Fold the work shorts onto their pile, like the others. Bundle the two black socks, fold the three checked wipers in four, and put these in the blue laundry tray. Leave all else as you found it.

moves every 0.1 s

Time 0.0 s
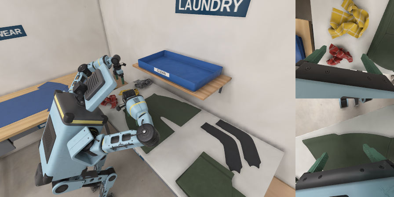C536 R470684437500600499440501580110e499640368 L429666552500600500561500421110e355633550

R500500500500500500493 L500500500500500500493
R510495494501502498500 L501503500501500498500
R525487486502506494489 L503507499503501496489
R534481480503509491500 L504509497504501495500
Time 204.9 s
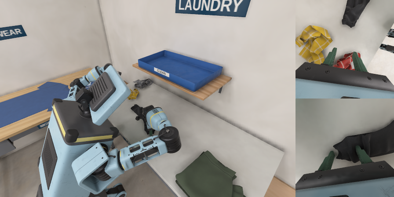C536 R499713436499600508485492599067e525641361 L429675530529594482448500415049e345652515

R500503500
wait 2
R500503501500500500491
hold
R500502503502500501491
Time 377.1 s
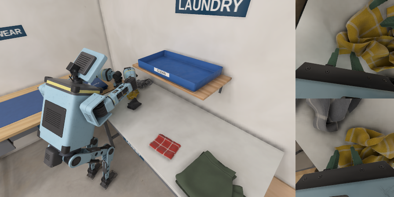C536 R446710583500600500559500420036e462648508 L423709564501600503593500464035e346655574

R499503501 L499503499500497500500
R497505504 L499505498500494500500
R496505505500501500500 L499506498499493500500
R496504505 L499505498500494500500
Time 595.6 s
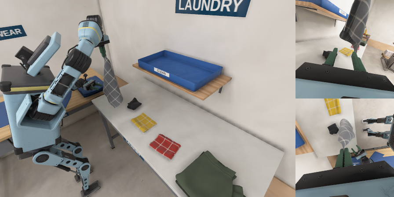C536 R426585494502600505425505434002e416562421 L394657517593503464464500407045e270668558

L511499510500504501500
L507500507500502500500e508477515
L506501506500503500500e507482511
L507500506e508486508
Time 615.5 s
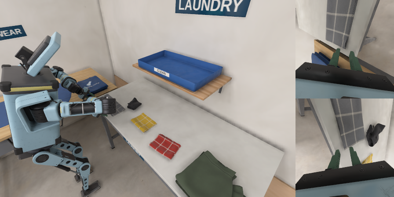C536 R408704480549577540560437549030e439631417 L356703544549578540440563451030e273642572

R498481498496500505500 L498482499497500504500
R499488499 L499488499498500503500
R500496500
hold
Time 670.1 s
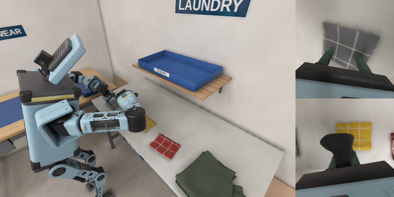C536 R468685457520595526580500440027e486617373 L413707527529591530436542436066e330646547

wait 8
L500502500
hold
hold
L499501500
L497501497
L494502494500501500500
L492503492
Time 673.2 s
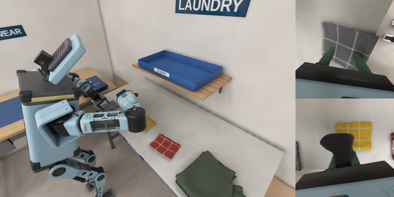C536 R468685457520595526580500440027e486617373 L397707512531591528433542439064e322649546

L495508498
L494508496
L494507496
L494507496
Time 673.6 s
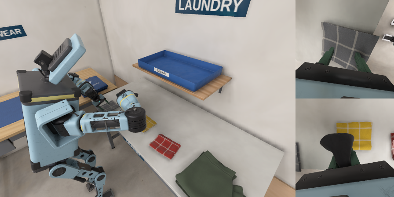C536 R468685457520595526580500440027e486617373 L396707510531591528433542439065e321649546

hold
hold
hold
R500497501e499505499 L498503500
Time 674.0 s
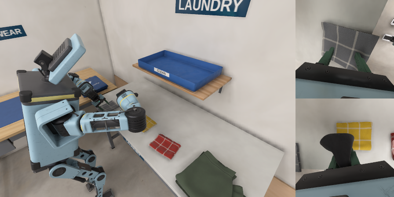C536 R468685457520595526580500440027e486617373 L395707510531591528433542439065e321650546

R500487501501500499500e496513494 L499495501501500499500e490504491
R501476501e492513491 L501483502e484501485
R501472501501500499500e488507492 L501474501501500498500e485493483
R500474500e485503494 L501473500501500499500e487489484
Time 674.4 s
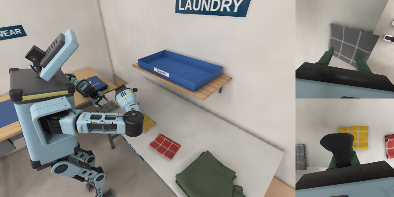C536 R469674458521594528580499440027e483621370 L395698511533590530434544440066e316648541

R499482500e484503495 L500481499e489491483
R499491500e482503495 L499489499499500501500e489492482
R499503499499500502500e485511497 L497500498498500502500e490501484
R499507499e492513499 L497505497e494506491
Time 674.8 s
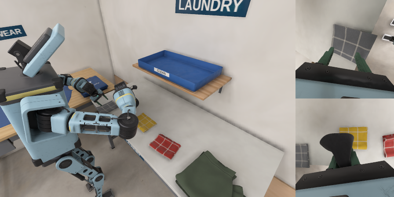C536 R468671457519594526580500440027e475623368 L395695510531591528433542439066e311646534

R499507499499500501500 L498506498
hold
hold
hold
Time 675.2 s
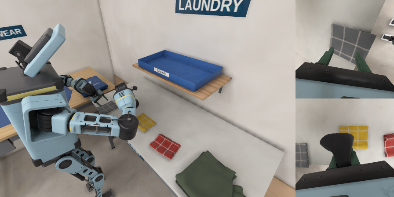C536 R468672457519594526580500440027e475625369 L395696510531591528433542439066e311647533

L492504492502500498500
L484508485503500497500
L481511483503500496500
L483513485504500496500
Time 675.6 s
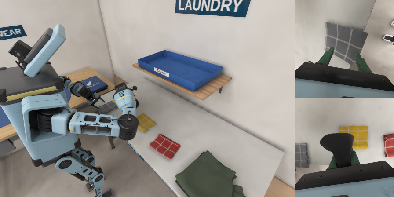C536 R468672457520594526580500440027e475625368 L388699504535588532435548441066e307649531

L485518486504500496500
L487520488503500496500
L492522493503500497500
R500500500 L498523499503500497500
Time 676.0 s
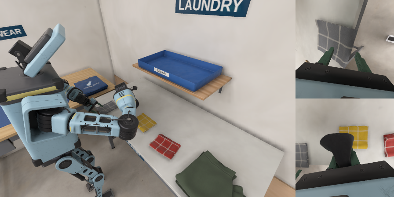C536 R468671457520594526580500440027e475625369 L384708500540584537438554444066e301654528

L503521503503500497500
L505516504502500498500
L504510502501500499500
hold
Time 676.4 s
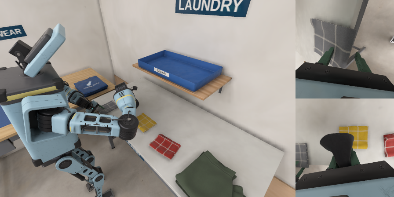C536 R468672457520594526580500440027e475625368 L385714502542582539439558445066e301656525

L500500500
hold
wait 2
L501500501500500500497
L502500502499500500490
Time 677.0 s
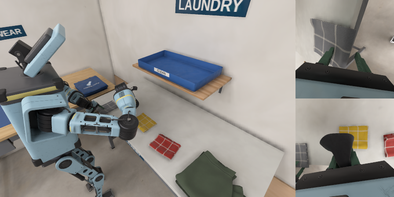C536 R468672457520594526580500440027e475625368 L385714502542582539439557445063e301656525

L503499502
L502498502500500500490
L501497500
L500497499500500500488
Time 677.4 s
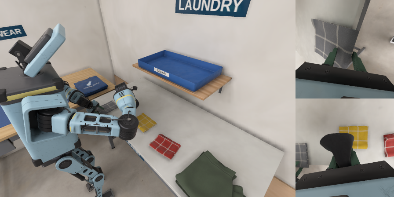C536 R468672457520594526580500440027e475625368 L386714502542582538439557445046e301656526

L499497499
L498496499500500500488
L498496498
L498496497500500500490
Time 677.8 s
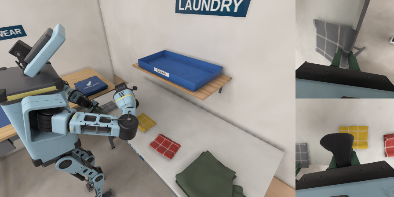C536 R468672457520594526580500440027e475625368 L385712502542582538439557445022e301655526

L497496497
L497496498500500500497
L498498499
hold
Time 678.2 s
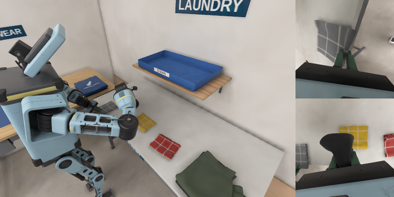C536 R468672457520594526580500440027e475625368 L384711501542582538439557445012e300655526

L500500500500500500494
L500500500500500500494
hold
hold
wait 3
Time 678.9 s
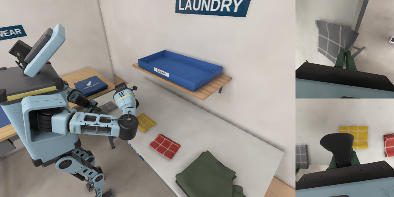C536 R468672457520594526580500440027e475625368 L384711501543582538439557445008e300655526

R500497500 L502492501501500500500
R501494500 L505484503501499499500
R501492500 L507480505501499499500
R501493499500501500500 L507481505
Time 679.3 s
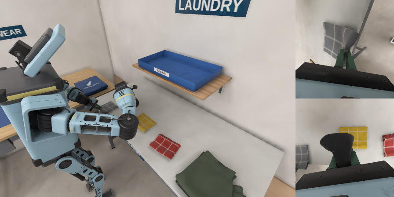C536 R469669457520594526580500440027e475624369 L386704502543581540440558445008e302654527

R500492499 L507480506501500499500e507493507
R500490500501501499500 L508480507501500499500e507492508
R501489500 L509479509502500499500
R501488500 L511479510
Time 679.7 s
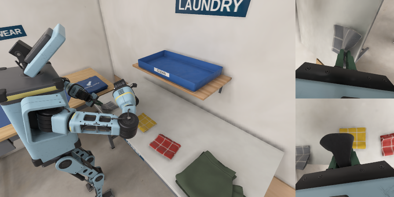C536 R469665457521594527579500439027e476623369 L390695506544580541441560446008e305651530

R501488500 L511479510501500499500
R501487500500501500500 L512478511501500498500
R501486500501501499500 L512479511501500498500
R501485500 L513479512502500499500
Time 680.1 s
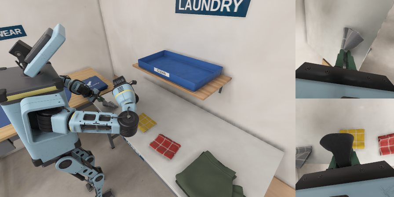C536 R470659457522593528579500439027e476620369 L396685510546578542442562447008e308648532

R501485500501501499500 L514478512502500499500
R501484500 L514477512501500498500
R501483500 L514476512501500498500
R501481500501501499500 L514474512502500498500
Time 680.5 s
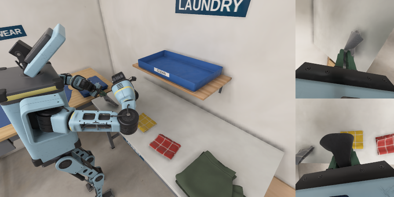C536 R470652457523593528578500438027e477617369 L402675515548576544444565449008e313645535

R502481500 L513472512503500498500
R502479500501501499500 L513469511503500498500
R502477500501502499500 L512467510503500497500
R502476499501502499500 L511464509503500496500e511484508
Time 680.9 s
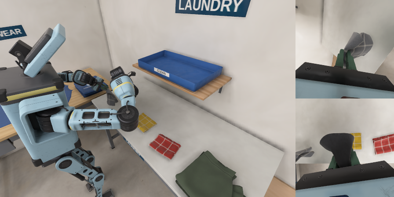C536 R471642457525592530577499436027e477613370 L408661520551572547447569451008e318640537

R501475499 L509460508503500496500
R502473500501501499500 L509456508504500496500
R502472500502502499500 L509453507505500496500
R502472500502502499500 L508452507504500496500
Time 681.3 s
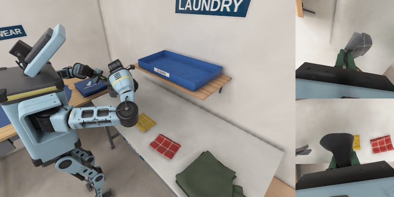C536 R472630457527591531575500434027e478608372 L411641523555566551451575456008e324632540

R502471500501501499500 L508450507504500496500
R502471500501501499500 L508449507504500496500
R502471500501502499500e499479501 L508449507504500496500
R502472500501502499500e499472498 L507451506504500496500
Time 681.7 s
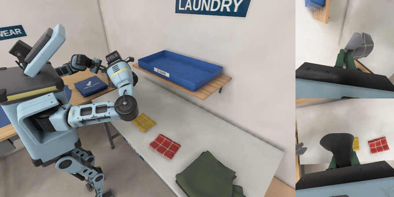C536 R473619457529590532574500433027e478600373 L414622526559560554455580459008e331623542

R502472499501501499500e498475499 L507451506504500496500e510468504
R502474499501501499500e498483501 L508453506504500496500e507464504
R502472500502502498500e497480500 L508451507504500495500e504461503
R502473500e497477499 L508453507504500496500e503463501
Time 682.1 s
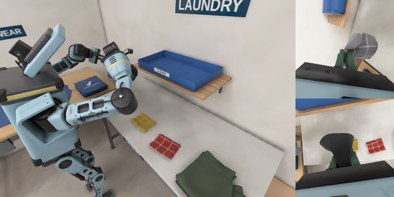C536 R474605457532589533572499431027e477590373 L418598529563552558461585465008e334608543

R502473500501501499500e496479499 L507453507504500496500e506469499
R502473500502501499500e495478499 L507452506504500496500
R502474500502502499500e495478498 L507452506503500496500
R502473499501502499500e494480500 L507451505504500496500
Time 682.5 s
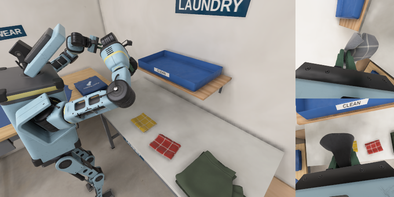C536 R475595457534588534571500430027e475581372 L421579531565547560466588468008e338595542

R502474499501501499500e494482502 L507452505504500496500
R502475500501501498500e494483500 L506455505504500496500
R501486500501501499500e496488500 L504474504
Re499496499 L501490501
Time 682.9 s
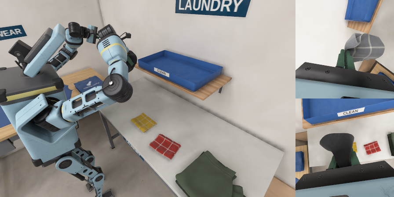C536 R476585457536587535570500428027e472574373 L423561533567541562470591473004e341586540

L500500500500500499500
L500500500
hold
hold
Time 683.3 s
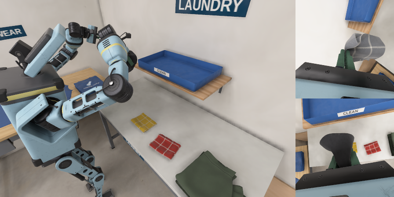C536 R476585457536587535570500428027e473574373 L423561533567540562470592473004e341586540

hold
hold
hold
hold
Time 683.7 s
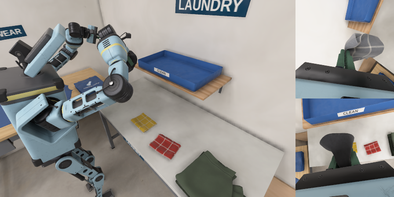C536 R476585457536587535570500428027e473574373 L423562533567540562470592473004e341586540

hold
hold
B501499500
B502498500
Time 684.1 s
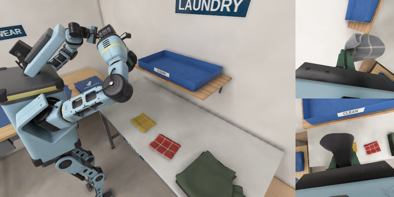C536 R476585457536587535570500428027e473574373 L424561533567540562470592473004e341587540

B503497500
B504496500
B505495500
B505494500
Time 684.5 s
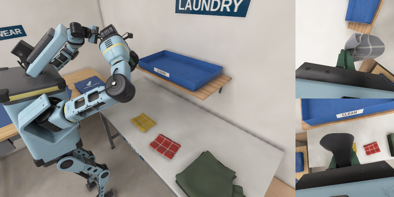C536 R478585457536587535570500428027e475574372 L426562533567540562470592473004e344587539

B505493500
B506492499
B507492499
B507493500
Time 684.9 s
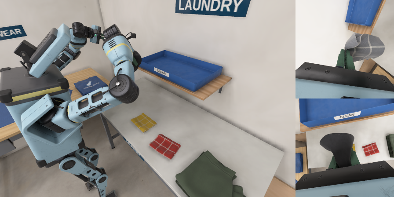C536 R483585455536587535570500428027e479574371 L431561531568540562470592473004e348586539

B507493500
B506492500
B506492500
B506493500
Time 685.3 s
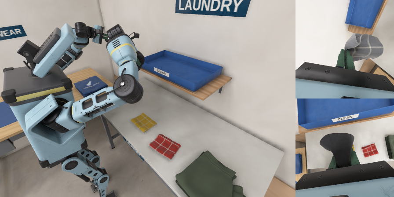C536 R487585455536587535570500428027e484574371 L435561531568540562470592473004e352587538

B505494500
B505495500
B504496500
B503497499
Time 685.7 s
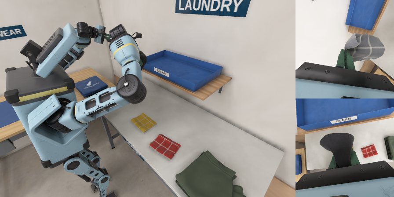C536 R490585454536587535570500428027e487574370 L438562531567540562470591473004e356586537

B502498499
B501498500
hold
B501499500
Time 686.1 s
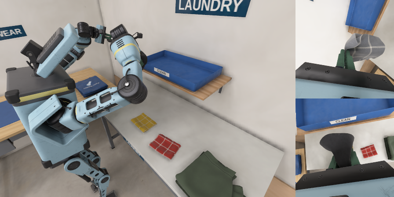C536 R491585454536587535570500428027e488574370 L439562530568540562470592473004e357586537

B502499500
B503497500
B503496500
B504495500
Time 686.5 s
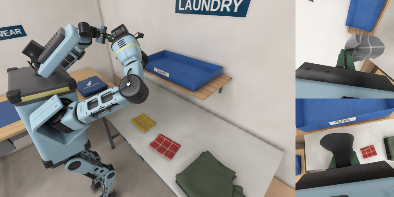C536 R493585454536587535570500428027e489574370 L441562530568540562470591473004e358587537

B505495500
B505494500
B506493500
B506493500
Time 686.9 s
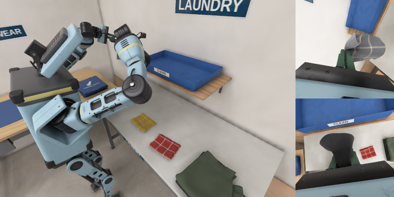C536 R496585453536587535570500428027e493574369 L444562529568540562470592473004e362587536

B507492499
B507492499
B507492500
B506493500
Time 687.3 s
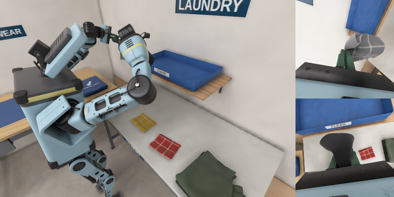C536 R501585452536587535570500428027e497574368 L449562528568540562470592473004e366587536

B506493500
B506493500
B506493500
B506494500
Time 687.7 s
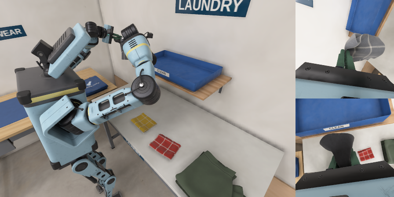C536 R505585451536587535570500428027e501574367 L453561528568540562470592473004e370586535

B505494500
B504495499
B503496499
B502497500
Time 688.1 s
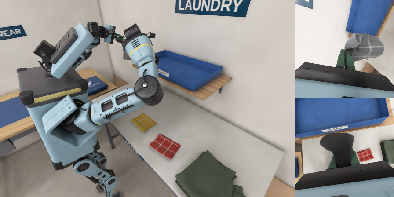C536 R508585451536587534569500428027e504574367 L456561527568540562470592473004e373587534

hold
B501500500
B501500500
B501498500
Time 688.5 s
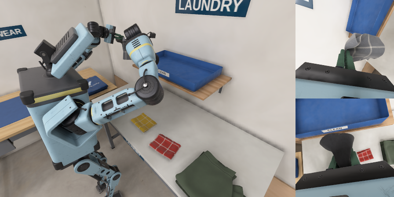C536 R508585451536587534569500428027e504574367 L456562527568540562470592473004e374586534

B502497500
B504496500
B505495500
B505494500
